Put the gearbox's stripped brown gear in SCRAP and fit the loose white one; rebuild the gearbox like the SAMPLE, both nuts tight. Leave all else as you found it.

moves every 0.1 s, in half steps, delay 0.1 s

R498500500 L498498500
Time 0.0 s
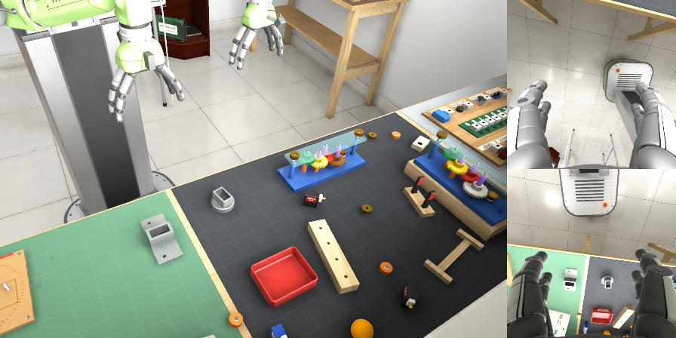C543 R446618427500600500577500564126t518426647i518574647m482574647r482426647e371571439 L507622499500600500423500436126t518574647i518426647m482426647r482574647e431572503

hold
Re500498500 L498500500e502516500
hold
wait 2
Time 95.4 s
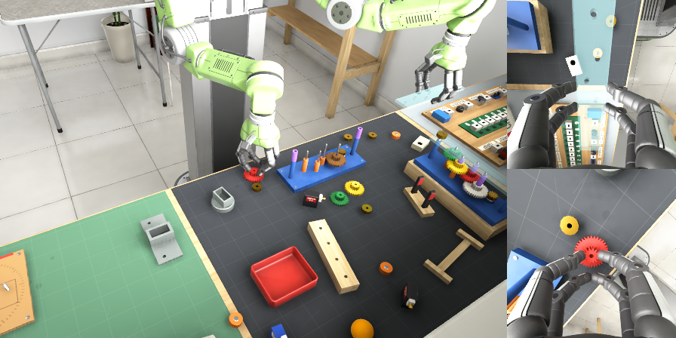C543 R510666430500600500409500542015t519485647i518516647m482507643r482493643e456609485 L632634481500600500450500587038t519527646i518473646m482473645r482527645e568592518

Rt500498500i500502500m500502500r500498500
Rt500498500i500502500m500503500r500497500
Rt500494500i500506500m500508501r500492501
Rt500494500i500507500m500512502r500489502
Rm500511503r500489503
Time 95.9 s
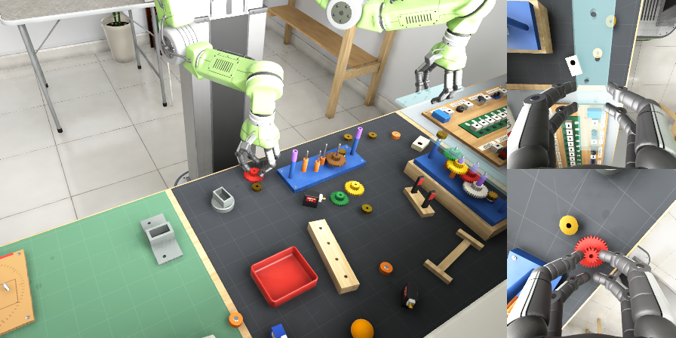C543 R510666430500600500409500542024t519480647i518520647m482512644r482487644e456609485 L632634481500600500450500587038t519527646i518473646m482473645r482527645e568592518

Rm500508502r500492502
R498486500m500505501
R498462500
R500434500i500499500r500498500
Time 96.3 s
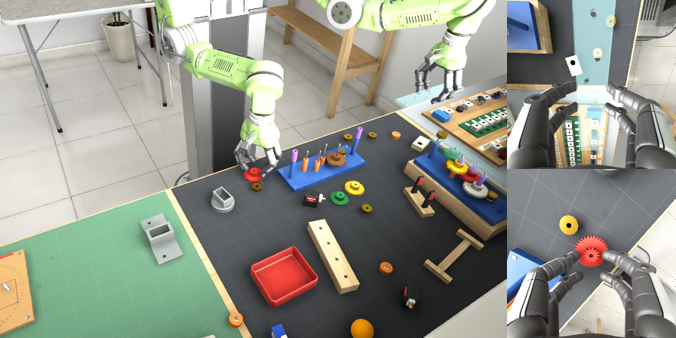C543 R510664430500600500409500542031t519477647i518524647m482522646r482478646e456608485 L632634481500600500450500587038t519527646i518473646m482473645r482527645e568592518

R502412502 Lt500478492i500534486m500534485
R517410505504506499500
R540422507508514497500
R567446511510520496500
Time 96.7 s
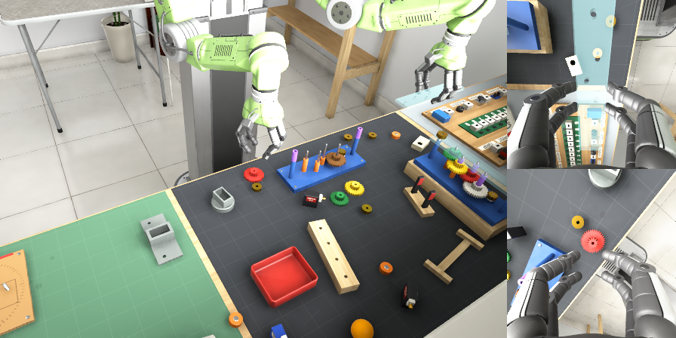C543 R512648431501600500410501544031t519477647i518524647m482523646r482477646e458605483 L632634481500600500450500587038t519527646i518473646m482473645r482527645e568592518

R590474515511526494500e546470462 Le500502500
R600494517513532492500
R605502520512534490500
R603506521512534488500
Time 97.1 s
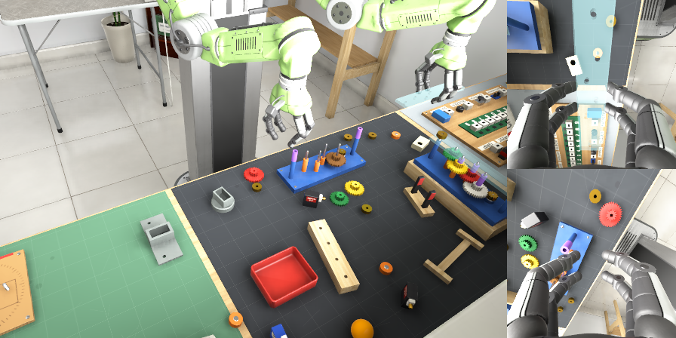C543 R530641434505600507420500560031t519477647i518523647m482523646r482476646e468600475 L633634481500600500450500587038t519527646i518473646m482473645r482527645e568592518

R603508519512534486500
R599508519510532486500
R594506518508530486500
R577506513506526487500
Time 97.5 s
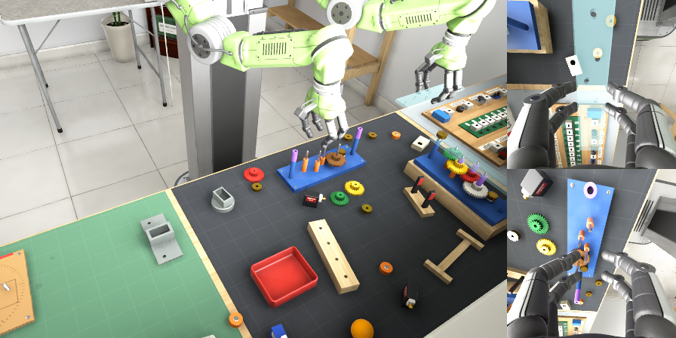C543 R553643438515598513437499578031t519477647i518523647m482523646r482476646e479598469 L633634481500600500450500587038t519527646i518473646m482473645r482527645e568592518

R556504509504520489500
R532502507503512493500
R511500502
hold
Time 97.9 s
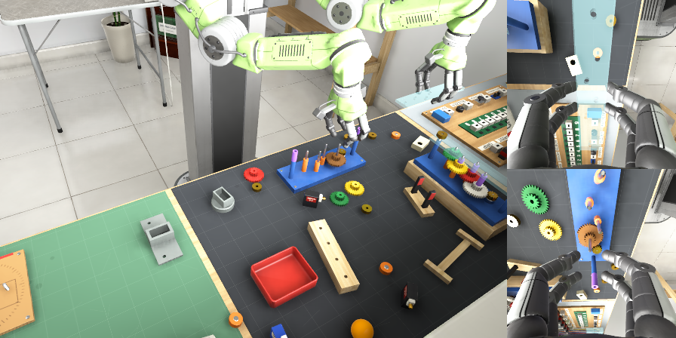C543 R567644441523596514449499586031t519477647i518523647m482523646r482476646e485598467 L633634481500600500450500587038t519527646i518473646m482473645r482527645e568592518

R498498500
hold
hold
hold
R498526500
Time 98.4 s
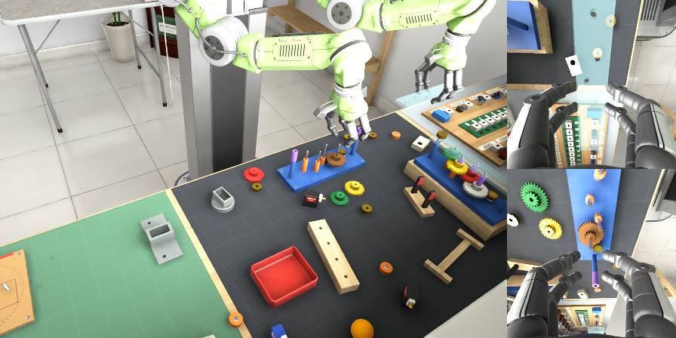C543 R567644441524596514449500586031t519477647i518523647m482523646r482476646e485598467 L633634481500600500450500587038t519527646i518473646m482473645r482527645e568592518

R498552500
R498560500
R498554500t500503500i500497500m500498500r500502500
R498536500t500505500i500495500m500496500r500507500
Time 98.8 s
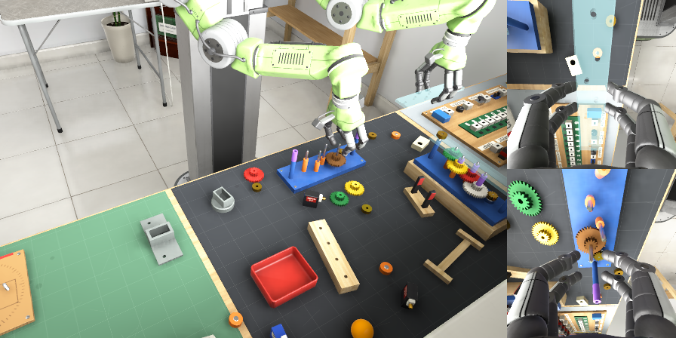C543 R567654440523596515449499586030t519477647i518523647m482523646r482476646e484601468 L633634481500600500450500587038t519527646i518473646m482473645r482527645e568592518

R498514500t500505500i500495500m500496500r500509500
Rt500505500i500495500m500496500r500504500
R496500501t500505500i500495500m500496500r500504500
Ri500496500m500496500
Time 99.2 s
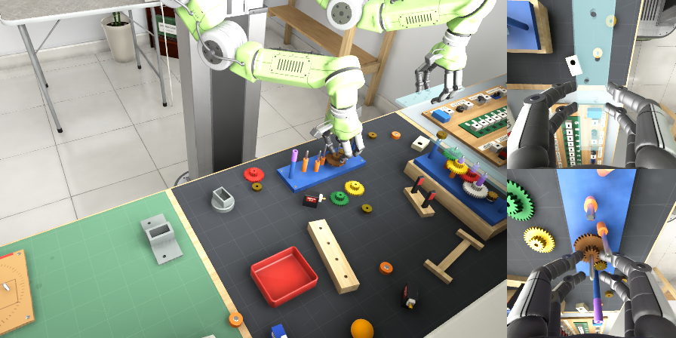C543 R567658440524596514449500586018t519483647i518518647m482519646r482483646e484601468 L633634481500600500450500587038t519527646i518473646m482473645r482527645e568592518

Rt500501500i500499500m500499500r500501500
R498496500t500505498i500493497m500495498r500505498
R498474500t500509496i500486495m500489496r500511496
R498444500t500512495i500483493m500486494r500514494
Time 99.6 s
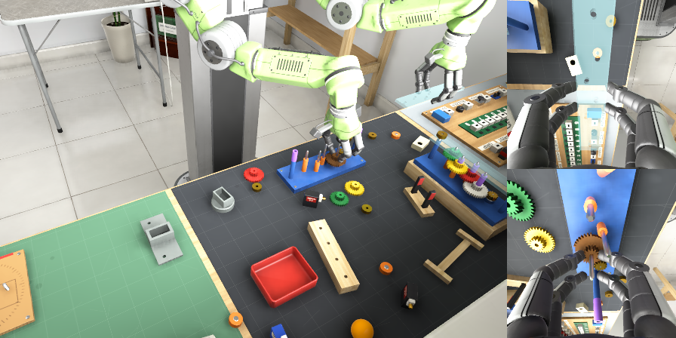C543 R567657440523596514449500586015t519485647i518516646m482514645r482487645e484601468 L633634481499600500450500587038t519527646i518473646m482473645r482527645e568592518

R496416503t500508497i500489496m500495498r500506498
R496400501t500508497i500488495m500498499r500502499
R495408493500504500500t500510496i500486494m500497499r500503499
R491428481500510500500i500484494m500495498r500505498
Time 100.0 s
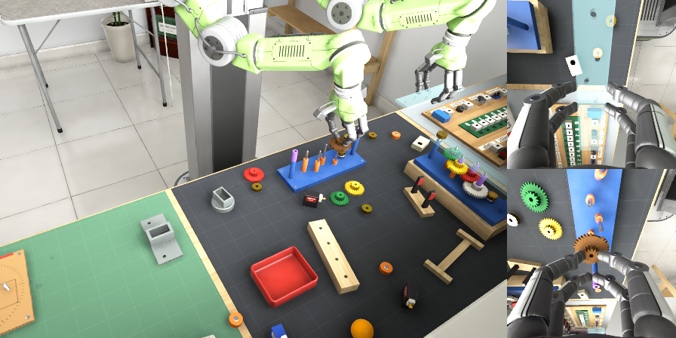C543 R567639440524596513450501587014t519485646i518515646m482508643r482494643e485596467 L633634481499600500450500587038t519527646i518473646m482473645r482527645e568592518

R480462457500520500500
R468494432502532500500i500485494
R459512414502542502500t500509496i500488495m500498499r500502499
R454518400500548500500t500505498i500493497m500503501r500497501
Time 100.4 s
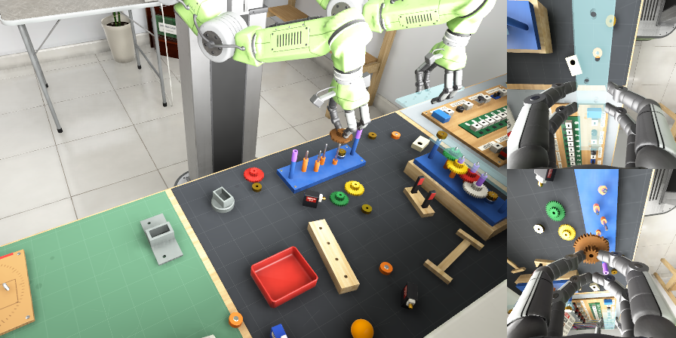C543 R563633431526596510463500593013t519485646i518515646m482507643r482495643e484595465 L633634481499600500450500587038t519527646i518473646m482473645r482527645e568592518

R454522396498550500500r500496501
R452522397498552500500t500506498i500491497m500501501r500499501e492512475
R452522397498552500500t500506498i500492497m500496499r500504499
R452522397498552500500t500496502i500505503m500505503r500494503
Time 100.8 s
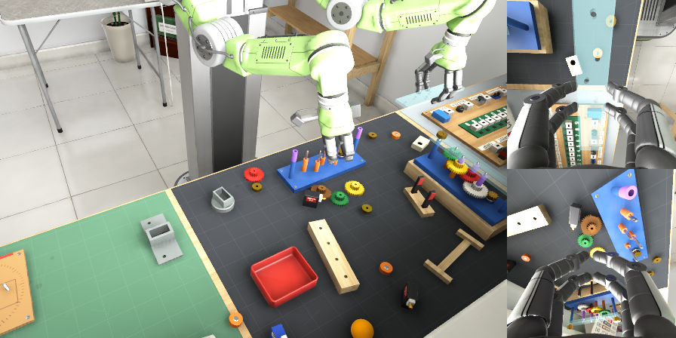C543 R554637409528596501499499600003t519490645i518509644m482509644r482492644e482596460 L633634481500600500450500587038t519527646i518473646m482473645r482527645e568592518

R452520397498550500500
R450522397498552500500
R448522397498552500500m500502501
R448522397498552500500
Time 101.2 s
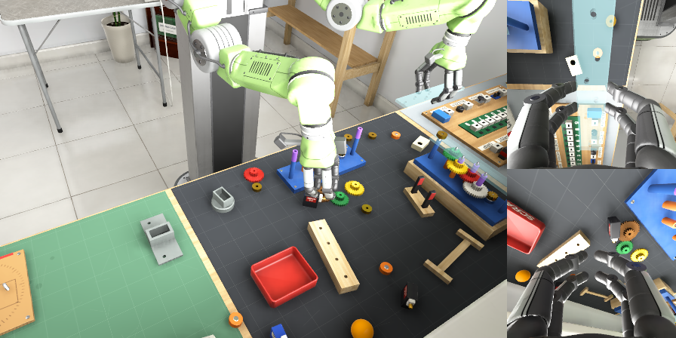C543 R544643386526596491537499593010t519487646i518513646m482513646r482487646e482596453 L633634481500600500450500587038t519527646i518473646m482473645r482527645e568592518

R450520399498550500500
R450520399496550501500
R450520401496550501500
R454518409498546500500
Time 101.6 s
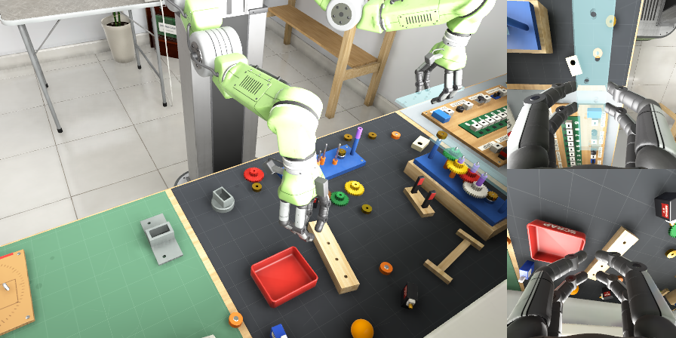C543 R531648361519596481572499570011t519486647i518514647m482514647r482486646e482591439 L632634481500600500450500587038t519527646i518473646m482473645r482527645e568592518

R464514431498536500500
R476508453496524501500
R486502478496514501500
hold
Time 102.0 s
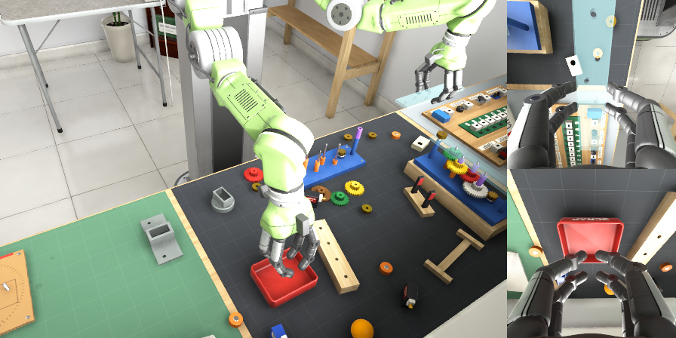C543 R524651347514596477586500551011t519486647i518514647m482514647r482486646e483588432 L632634481500600500450500587038t519527646i518473646m482473645r482527645e568592518

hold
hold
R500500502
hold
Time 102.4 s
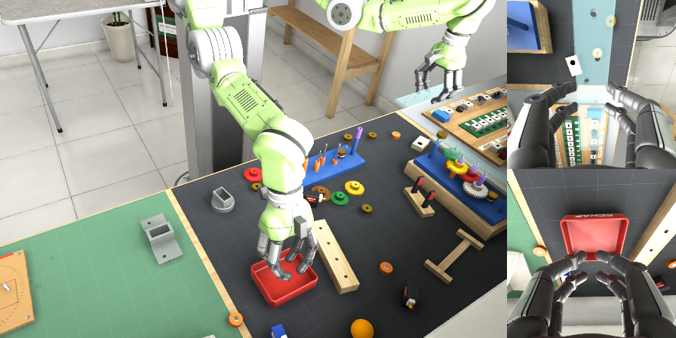C543 R524651347514596476587500550011t519486647i518514647m482514647r482486646e483588432 L632634481500600500450500587038t519527646i518473646m482473645r482527645e568592518

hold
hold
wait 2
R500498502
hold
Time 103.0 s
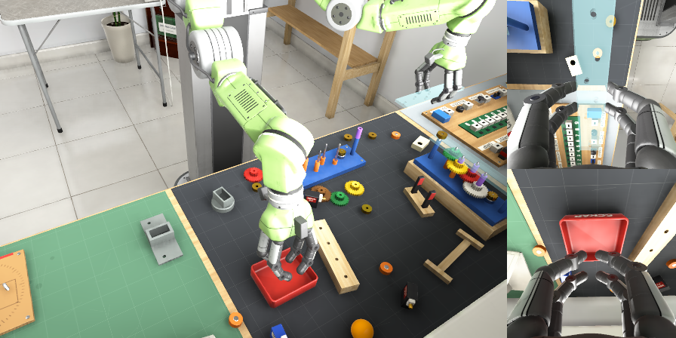C543 R525651347514596476587500550011t519486647i518514647m482514647r482486646e483588432 L632634481500600500450500587038t519527646i518473646m482473645r482527645e568592518

hold
hold
R510498525500478498500t500494500i500506500m500506500r500494500
R523500553500454498500t500490500i500510500m500510500r500490500
R537502583500432498500
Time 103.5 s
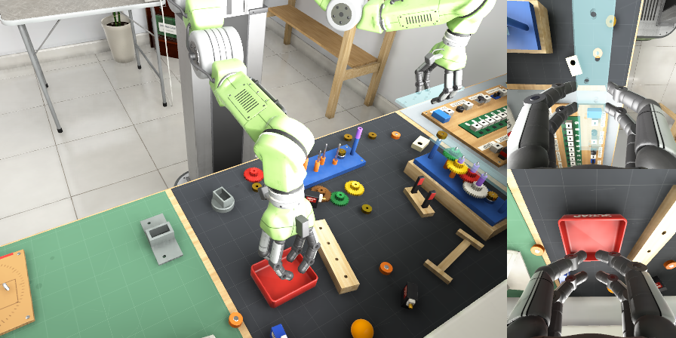C543 R526651349516596477583500555014t519485647i518515647m482515647r482485646e483589433 L632634481500600500450500587038t519527646i518473646m482473645r482527645e568592518

R546500600500416498500m500505500r500495500
R549500609500406498500
R550500613500402498500
R551502617500402498500
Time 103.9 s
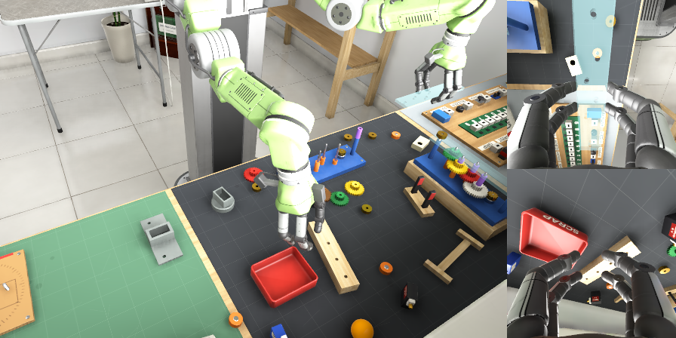C543 R535652369527596488539500592031t519476647i518523647m482523647r482477646e481595444 L632634481500600500450500587038t519527646i518473646m482473645r482527645e568592518

R548502615502402498500
R546502616502400498500
R544500614502402500500
R538500601504412499500
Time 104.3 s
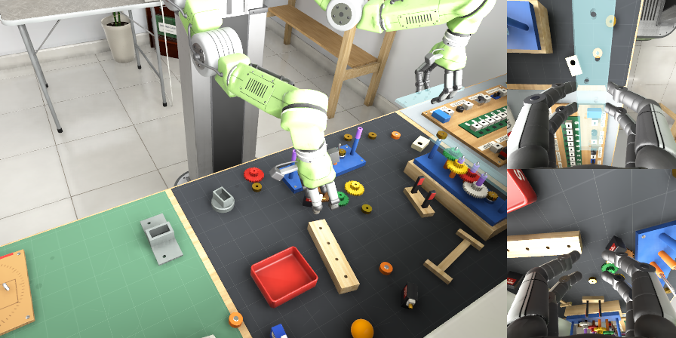C543 R546652394529595509467501594031t519476647i518523647m482523647r482477646e482597451 L632634481500600500450500587038t519527646i518473646m482473645r482527645e568592518

R529502586504426499500
R518510560502448500500
R509516531502472500500
R502512512502488500500
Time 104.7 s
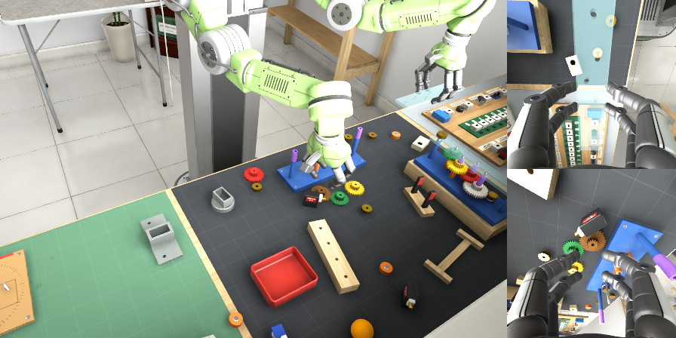C543 R553653413520595523423501564031t519476647i518523647m482523647r482477646e486597454 L633634481500600500450500587038t519527646i518473646m482473645r482527645e568592518

hold
hold
hold
hold
R498516502
